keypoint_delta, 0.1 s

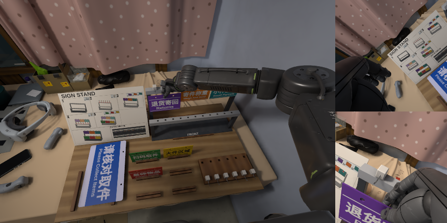R -13 481 495, -34 94 -5, -14 1 99, 0, tips 12 35 104, 19 45 105, 5 45 105, -8 35 47, -18 35 43. L -411 239 80, 0 100 0, 14 0 -99, 81, tips 13 10 103, 18 -89 104, 3 -90 105, -11 -90 102, -24 -88 86. Base. Head -8 50. Camera 821, 0 77 64, 100 0 0

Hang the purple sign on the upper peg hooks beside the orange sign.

R498499518501500502501500502t501514495i499492497m500493496r500499501l500500500 L499500500501500500501501500
